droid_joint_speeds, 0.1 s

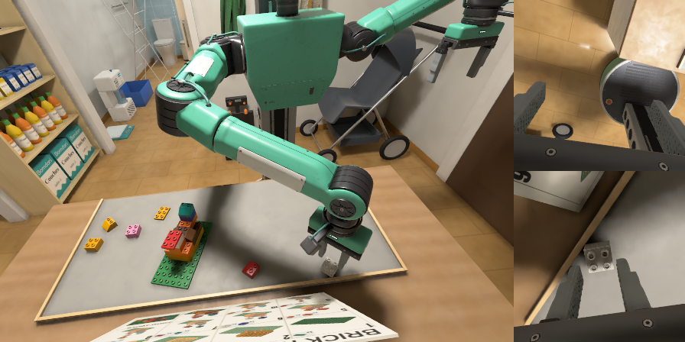R joints 92 16 -105 69 -83 76 101, 702 -67 65, 1 1 -100, -76 -65 -1, 36. L joints -7 116 25 126 -59 88 -137, 398 370 320, 0 0 -100, 0 -100 0, 110. Torso joints 612. Base. Camera 954 -251 567, -76 9 -65, 17 98 -7

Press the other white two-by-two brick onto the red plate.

[-0.08, 0.00, -0.03, -0.02, -0.05, -0.08, 0.00, 0.67, 0.00, 0.00, 0.00, 0.00, 0.00, 0.00, 0.00, 0.00, -0.001, 0.000, 0.000, 0.00]
